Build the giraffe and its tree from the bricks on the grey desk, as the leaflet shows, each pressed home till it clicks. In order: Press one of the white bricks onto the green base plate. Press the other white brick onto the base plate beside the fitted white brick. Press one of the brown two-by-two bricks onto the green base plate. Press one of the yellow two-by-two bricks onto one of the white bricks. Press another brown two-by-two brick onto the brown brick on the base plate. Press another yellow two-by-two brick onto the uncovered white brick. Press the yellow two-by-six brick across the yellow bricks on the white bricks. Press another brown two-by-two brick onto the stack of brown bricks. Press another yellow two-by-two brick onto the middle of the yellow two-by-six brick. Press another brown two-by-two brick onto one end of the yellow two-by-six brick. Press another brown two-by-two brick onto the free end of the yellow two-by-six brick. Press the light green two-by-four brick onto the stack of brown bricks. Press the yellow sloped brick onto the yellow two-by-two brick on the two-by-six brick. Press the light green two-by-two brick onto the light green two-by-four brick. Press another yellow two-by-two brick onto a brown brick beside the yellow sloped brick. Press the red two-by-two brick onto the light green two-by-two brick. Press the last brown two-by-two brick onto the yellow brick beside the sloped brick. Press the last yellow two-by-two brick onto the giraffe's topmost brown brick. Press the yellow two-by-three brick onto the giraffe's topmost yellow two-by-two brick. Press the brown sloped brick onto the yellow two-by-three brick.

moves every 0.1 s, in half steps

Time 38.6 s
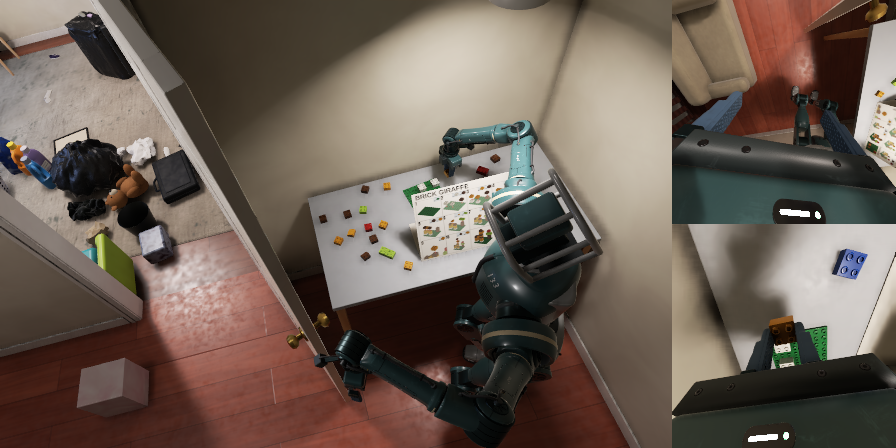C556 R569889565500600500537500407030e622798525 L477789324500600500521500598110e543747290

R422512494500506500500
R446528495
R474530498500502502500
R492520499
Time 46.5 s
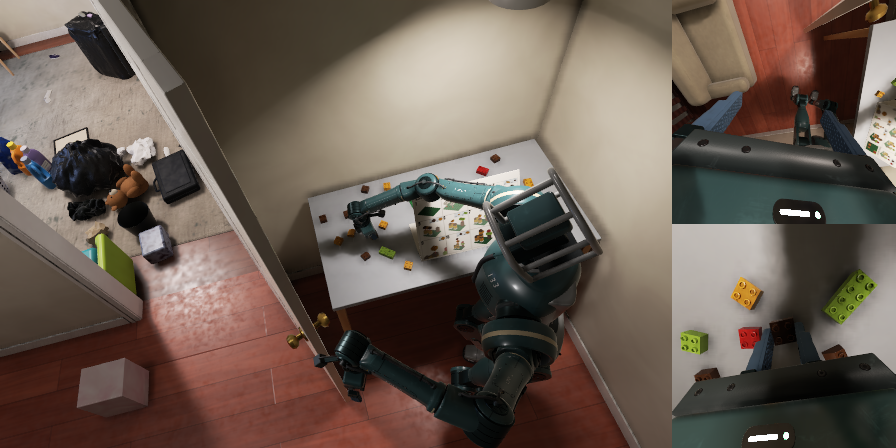C556 R485898500525597508532500405030e541817492 L477789324500600500521500598110e543747290

R540448577
R554460583
R566472583
R573478578500498500500
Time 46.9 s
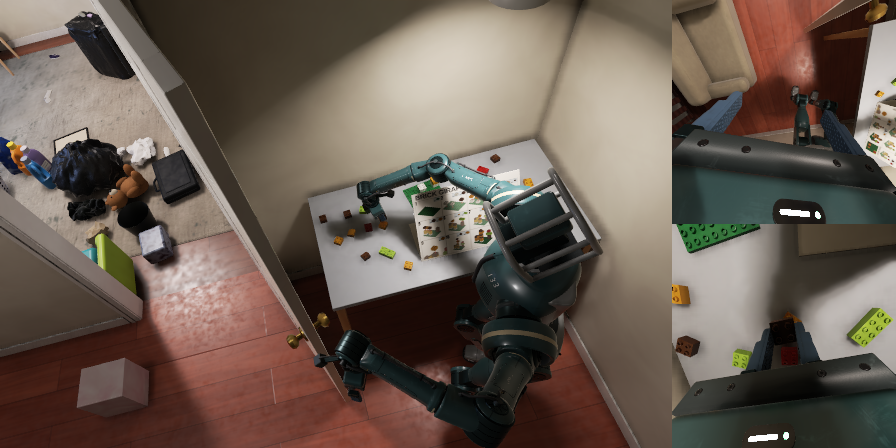C556 R497890517524597508532500405030e552810507 L477789324500600500521500598110e543746290

R580484571e575470563
R587488565
R594492556498500500500
R598496546
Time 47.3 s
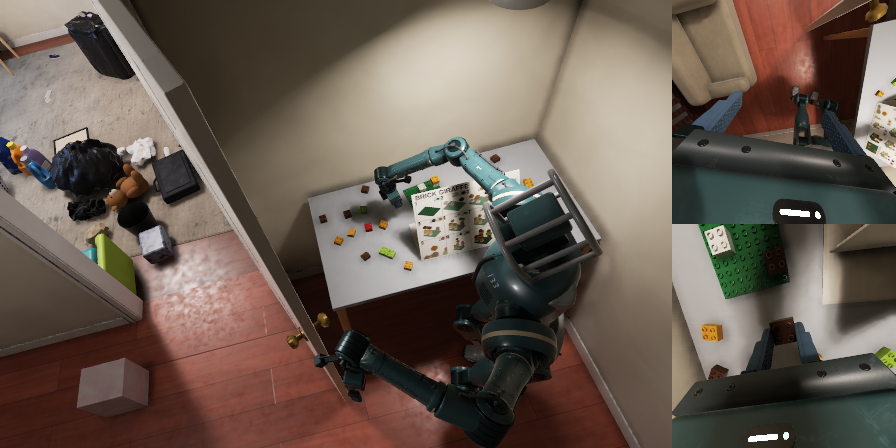C556 R515888530524597508533500406030e569804519 L477789324500600500521500598110e543747290

R602502536500498500500
R599508526
R587518516
R565528508
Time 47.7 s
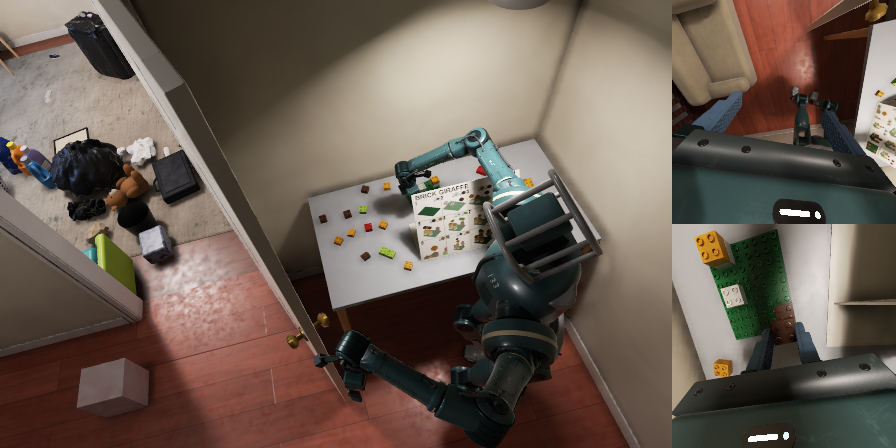C556 R534890535524597509534500406030e587802526 L478789324500600500521500598110e543747290

R536526502
R512518500
R500510500
R498508500
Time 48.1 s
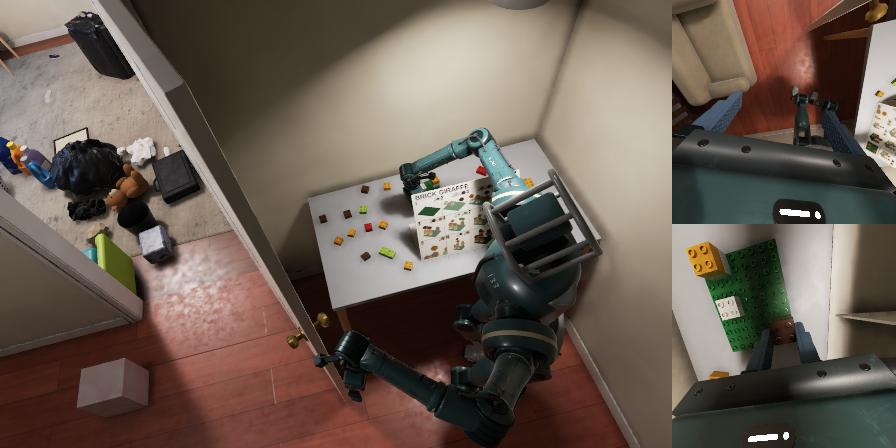C556 R537894535524597508534500406030e590803526 L477789324500600500521500598110e543747290

hold
hold
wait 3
R499506504
R499512506
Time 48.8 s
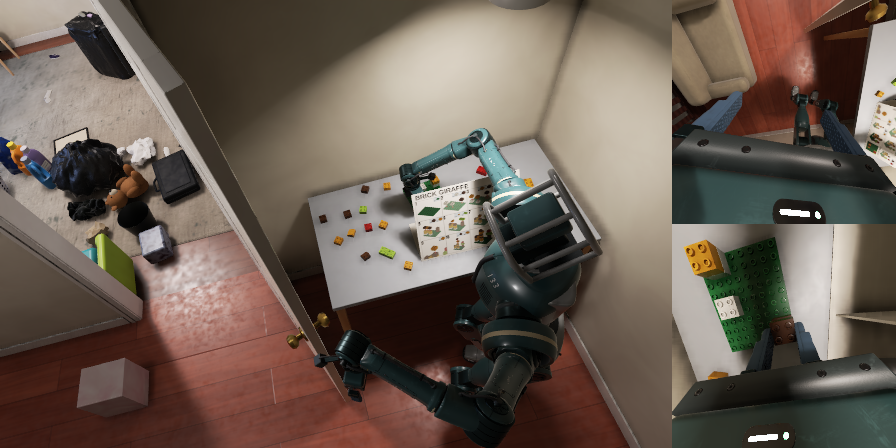C556 R537895535524597508534500406030e589804526 L477789324500600500521500598110e543747290

R499514504500498498500
R500512500
R500510500
R500508500
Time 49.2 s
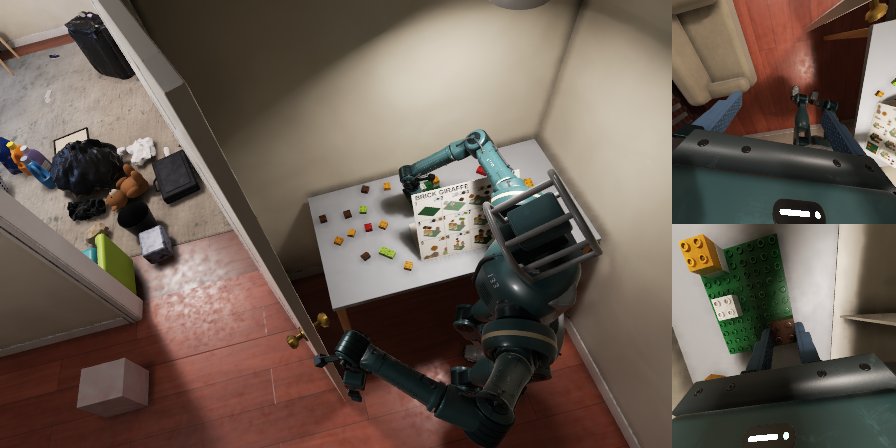C556 R537897536525597509535500406030e588805526 L477789324500600500521500598110e543747290

hold
hold
hold
R500512500
R502518500
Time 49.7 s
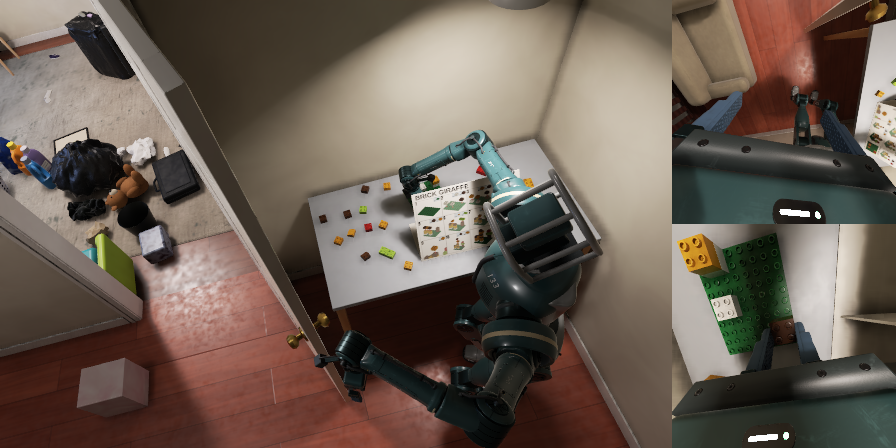C556 R537898536525596509535500406030e587805526 L478789324500600500521500598110e543747290

R502522502
R502524502
R504526503
R502524502
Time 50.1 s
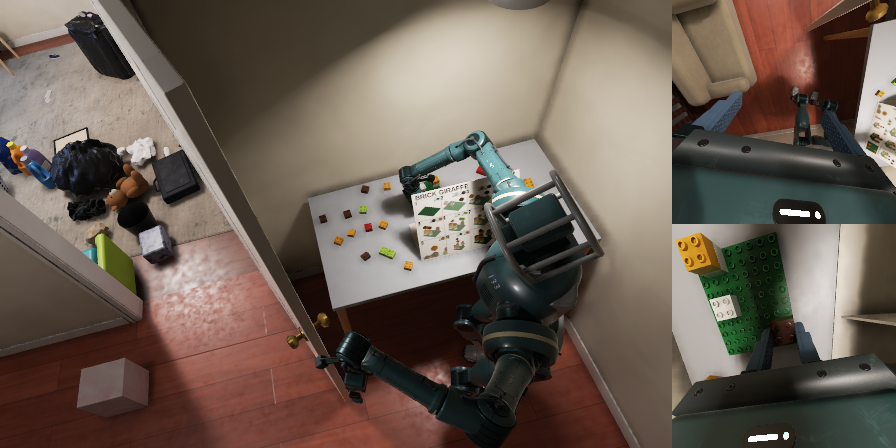C556 R537898536525596509535500406030e587805526 L478789324500600500521500598110e543747290

R502514500
R500504500500500502517
R500500500
hold
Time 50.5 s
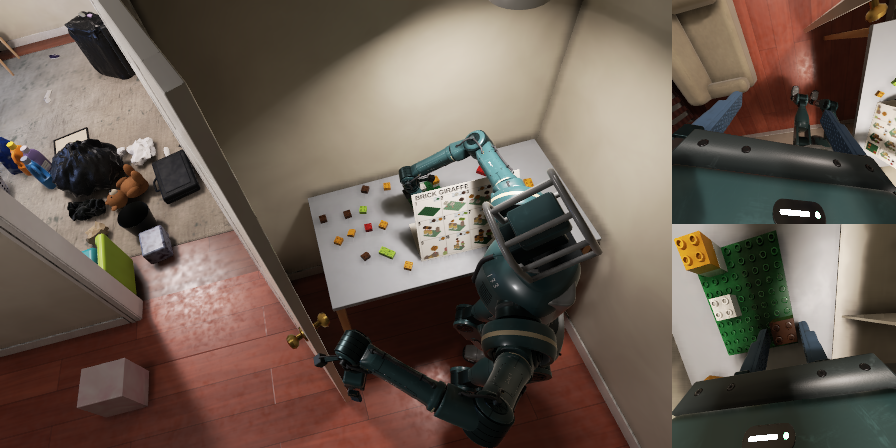C556 R537898536524597509535500406045e588805526 L477789324500600500521500598110e543747290

hold
hold
hold
R500486500
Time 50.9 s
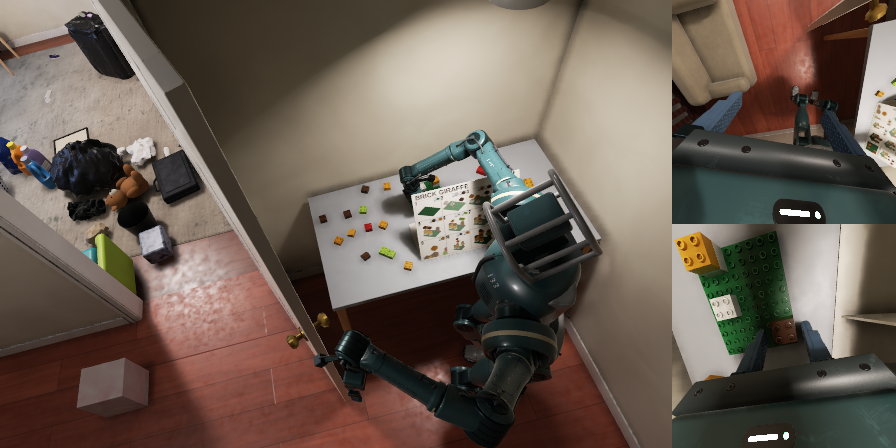C556 R537898536524597509535500406047e588805526 L477789324500600500521500598110e543747290

R494470499
R466460495500494500500
R435462488498486498500e449490490
R410472478498482498500
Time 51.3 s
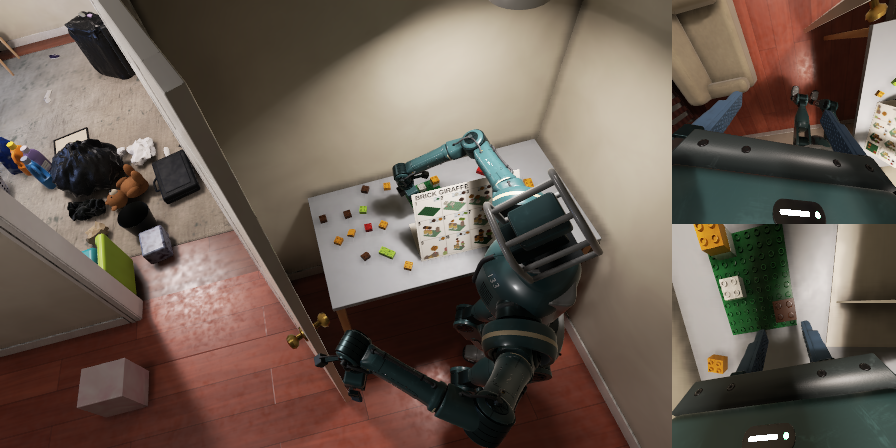C556 R528890534524597510540499409047e584803525 L478789324500600500521500598110e543747290

R403482472500480500500
R402490466500478500500
R403492460500476500500
R405494450500474500500
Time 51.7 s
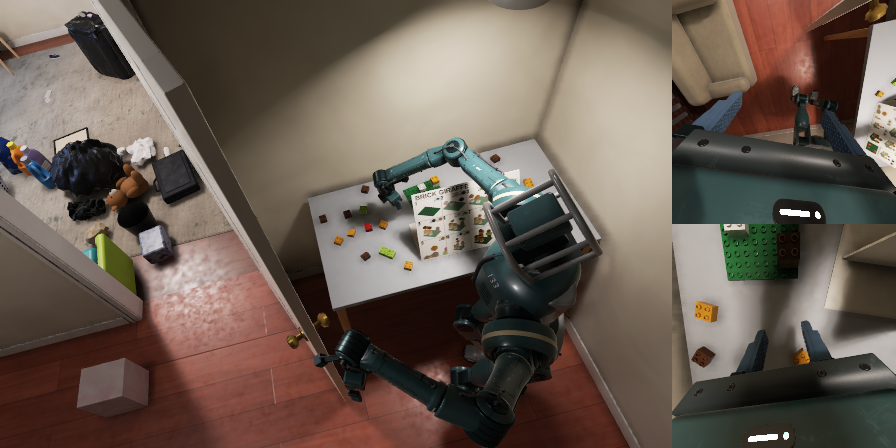C556 R508888526522597514555499416047e567804519 L477789324500600500521500598110e543747290

R412494441500474500500
R422496431500474502500
R433498423500474502500
R453500412500474500500
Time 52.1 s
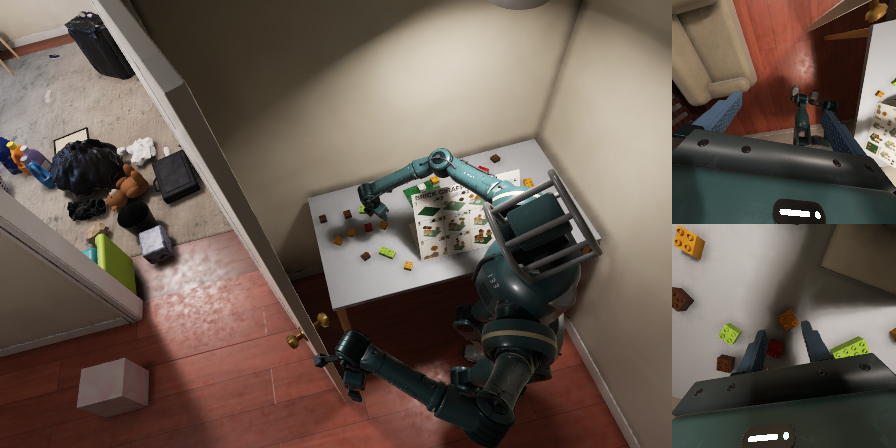C556 R493887511519597517569499428047e554806510 L477789324500600500521500598110e543747290

R473500403500474500500
R496502398500472500500
R514504399500474500500e493488493
R532506402500474500500
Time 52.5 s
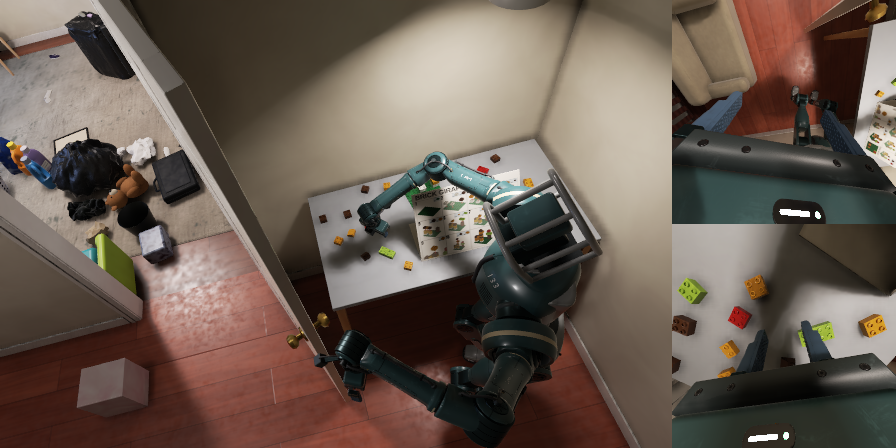C556 R493888490515597521582499443047e549805506 L477789324500600500521500598110e543747290

R545506408500476502500
R556508414500476500500
R564510419500476500500
R569512422498478500500
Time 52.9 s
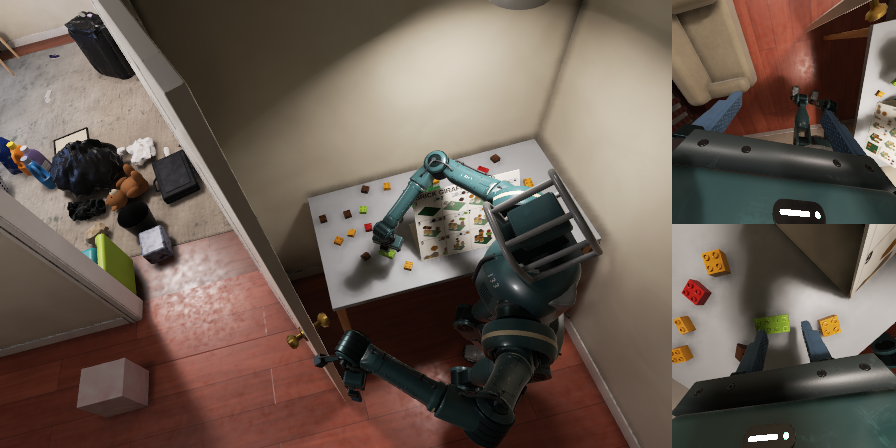C556 R505889473511597524591500458047e550804506 L477789324500600500521500598110e543747290

R570516428498480500500
R562522443500484498500
R549524459500490498500
R528524478
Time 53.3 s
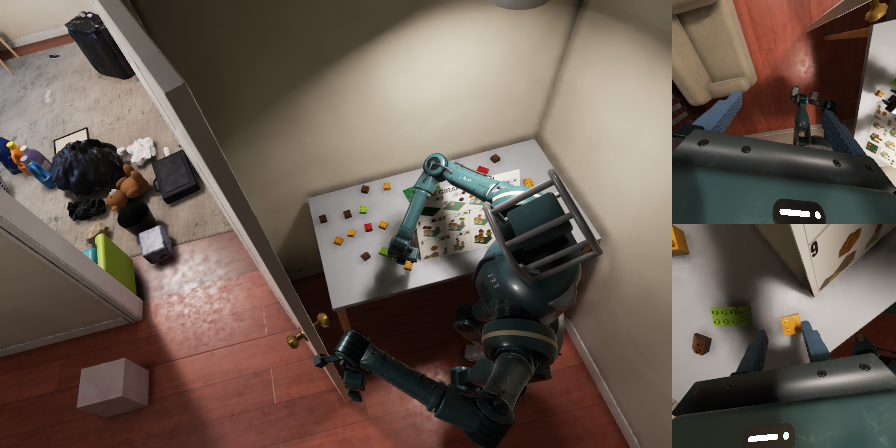C556 R517894462509597525594500467047e549807506 L477789324500600500521500598110e543747290

R511520492498498500500
R500512500
R500506500
hold
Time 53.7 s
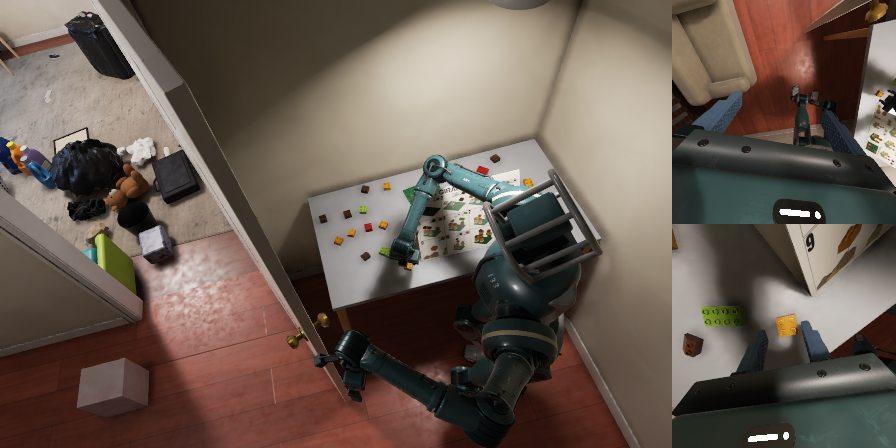C556 R518896461509597524595499468047e549809505 L477789324500600500521500598110e543747290

R500502500
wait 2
R504514499502500500500e495502495
R506530499e493512491
R504538499e495518491
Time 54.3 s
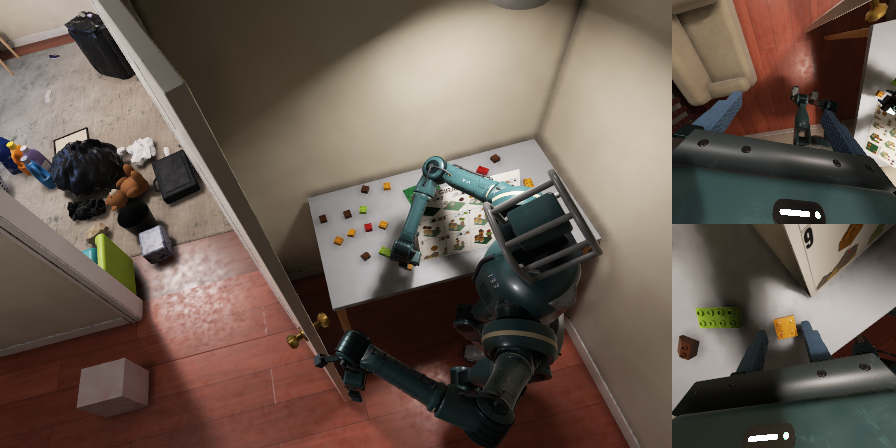C556 R518899461509596525595500468047e548810504 L477789324500600500521500598110e543747290

R502536500500500502460e497520491
R500528500500500502460e497512493
R500518500500500500460e499508496
R498508500500500500465
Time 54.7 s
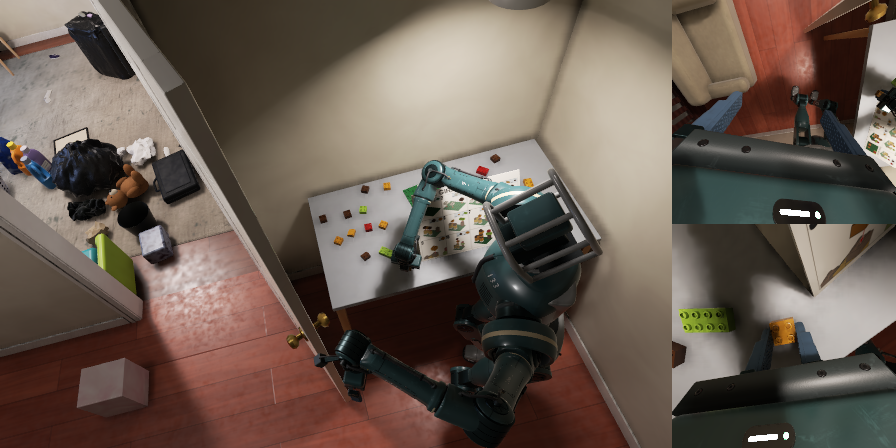C556 R518905461508597525595500468031e548812503 L477789324500600500521500598110e543747290

hold
hold
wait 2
R498490502
R492474509500502500500
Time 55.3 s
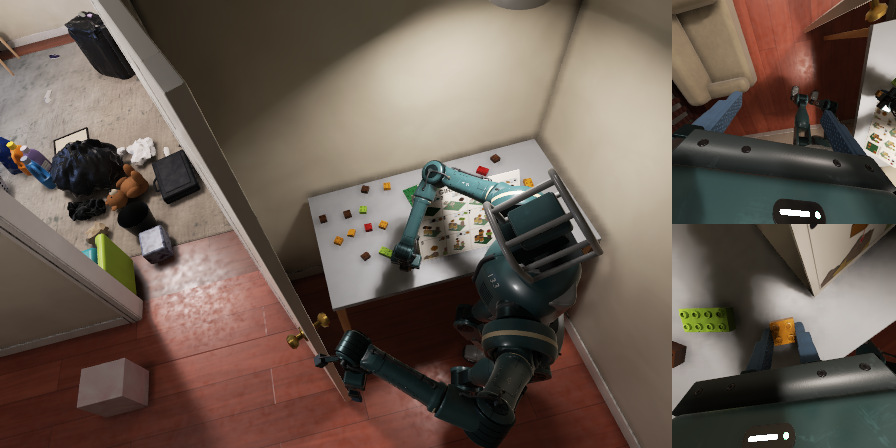C556 R518904461508597525595500468030e548812503 L477789324500600500521500598110e543747290

R471460530500508500500
R449456553500514500500
R436462571500518500500
R434470581500520500500
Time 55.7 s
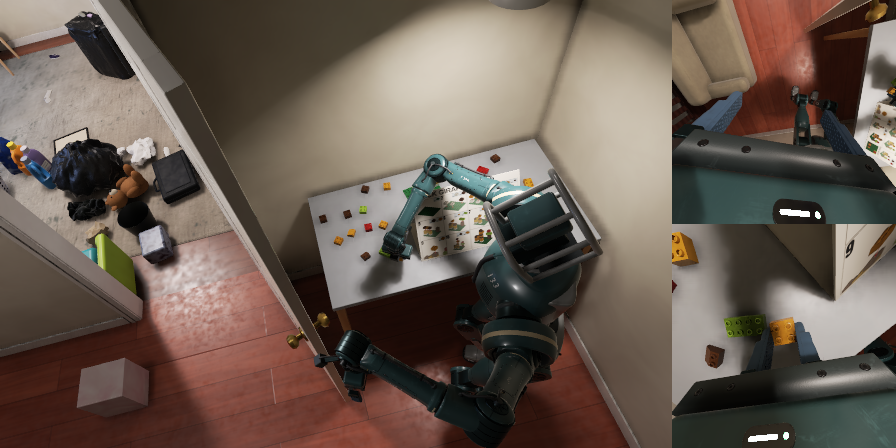C556 R509896471510597524592500460030e550808506 L477789324500600500521500598110e543747290

R439476588500520500500
R445480592500522500500
R452484596500522500500
R460486599500522500500
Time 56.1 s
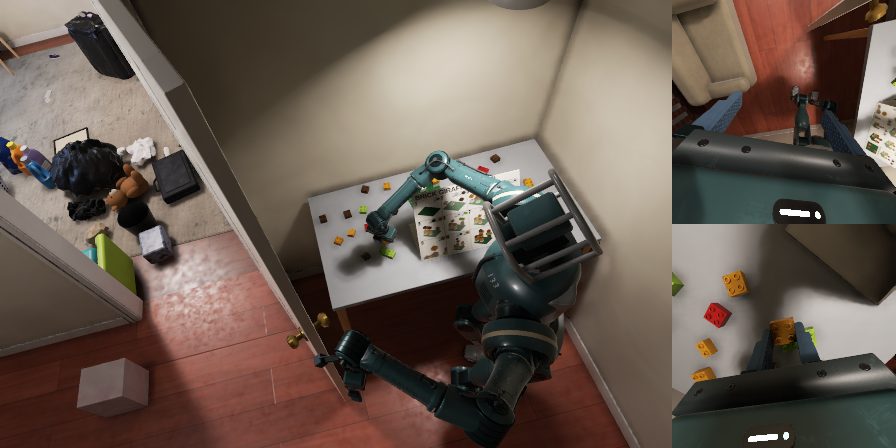C556 R497892489514597521584499446030e551806507 L477789324500600500521500598110e543747290

R471486605502522502500
R483488607502524502500
R497488607500524500500
R509490607500524500500
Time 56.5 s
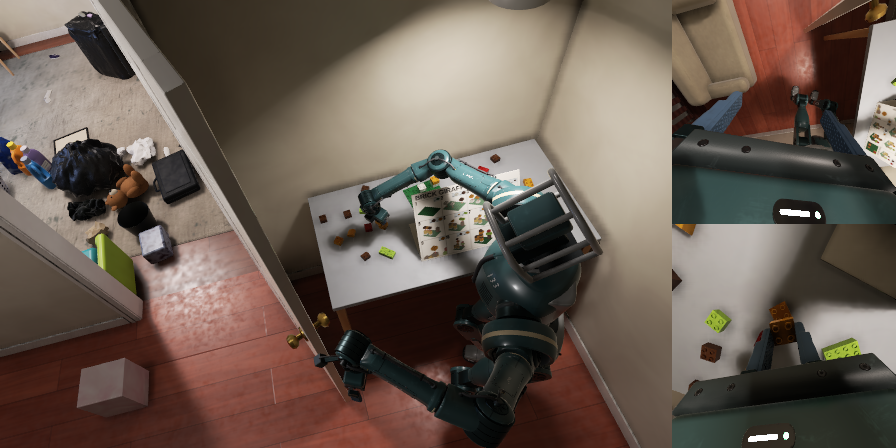C556 R493889511517597519574500433030e553807509 L477789324500600500521500598110e543747290

R526492605502524500500
R541494600502522500500
R554496594500522500500
R565498587500524500500
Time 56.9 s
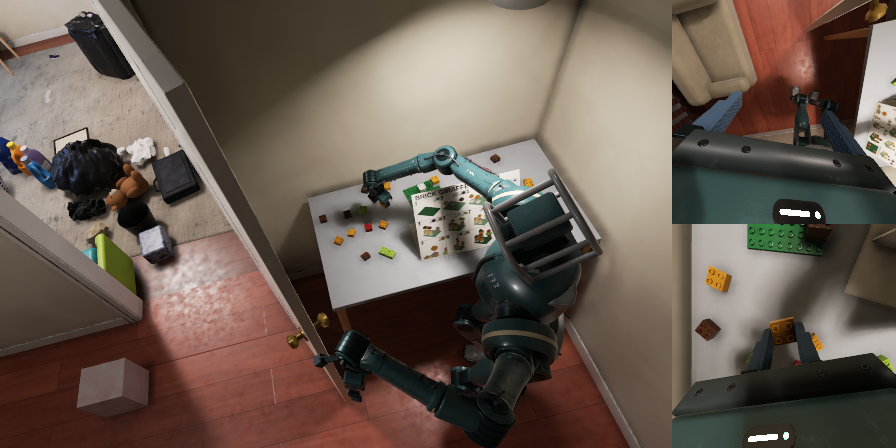C556 R500888532520597516562500421030e559807514 L477789324500600500521500598110e543747290

R577500577500524500500
R584500570500522500500
R591502563500520500500
R594504558500520500500e570486531
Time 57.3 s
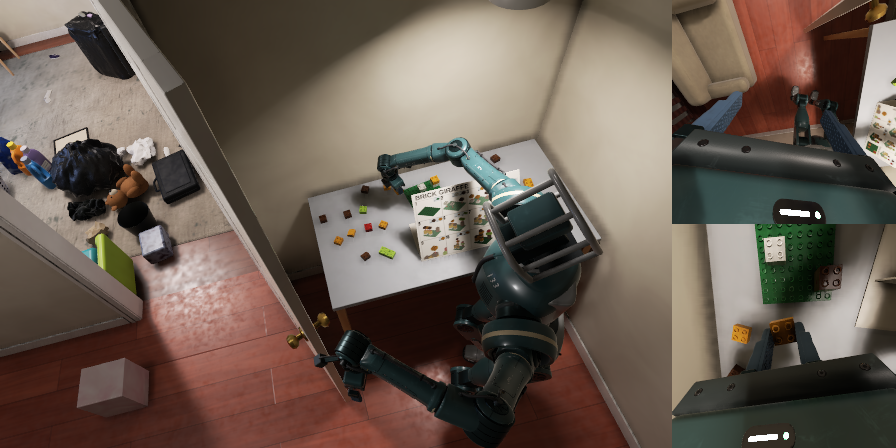C556 R517888548522597512548500412030e572806521 L477789324500600500521500598110e543747290

R597508550500520500500
R597510542500518500500
R586516532500514500500
R567520523500510500500
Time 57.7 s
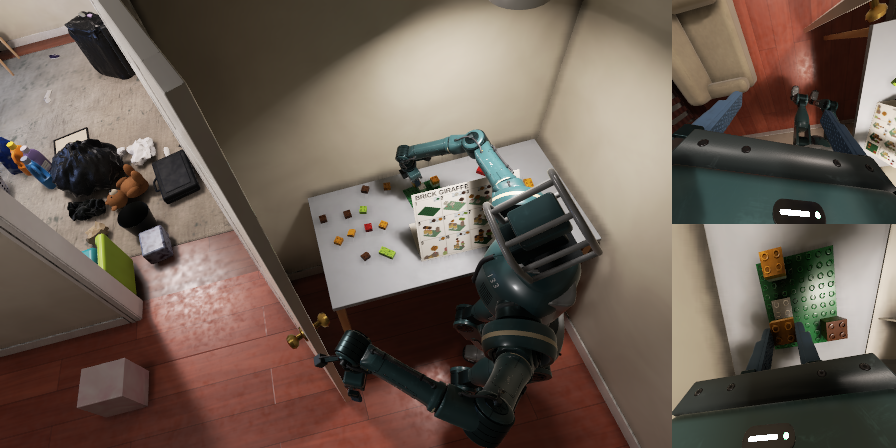C556 R537890557523597509536500407030e587804526 L478789324500600500521500598110e543747290

R537520512
R514516504
R502510500
R500506500
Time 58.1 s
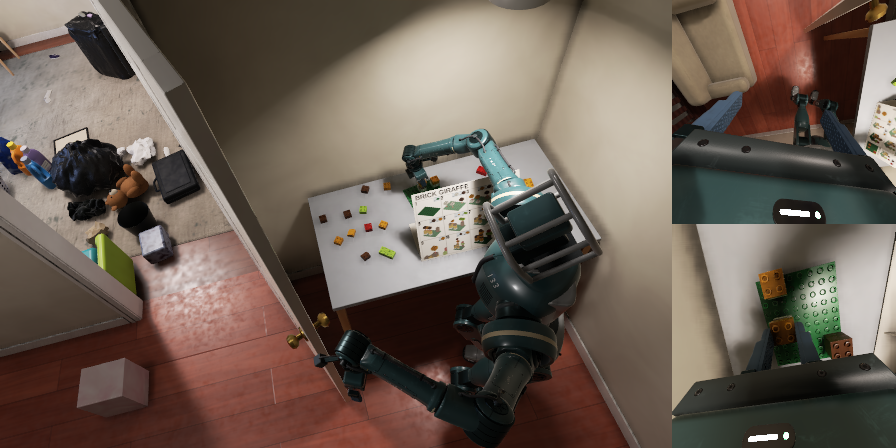C556 R542893558523597509535500406030e590804526 L477789324500600500521500598110e543747290

R498504500
hold
hold
R500500500
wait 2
R500510502
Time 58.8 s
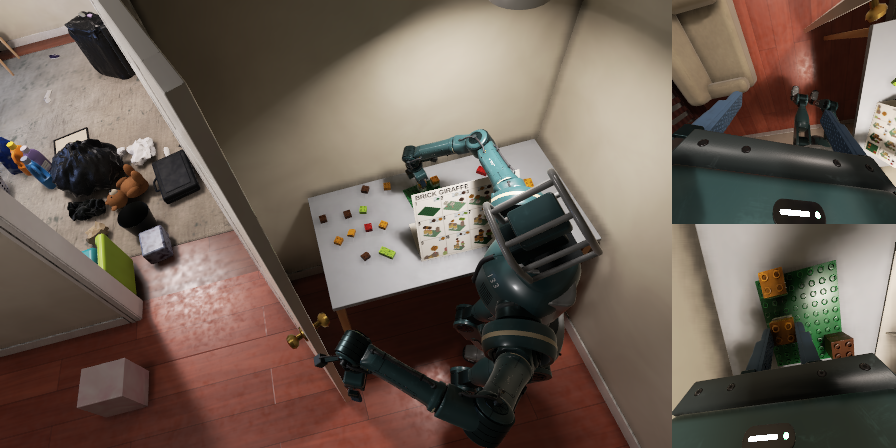C556 R541894558523597509535500406030e589805526 L477789324500600500521500598110e543747290

R499516504500502498500
R500518502
R500514500
R500510500
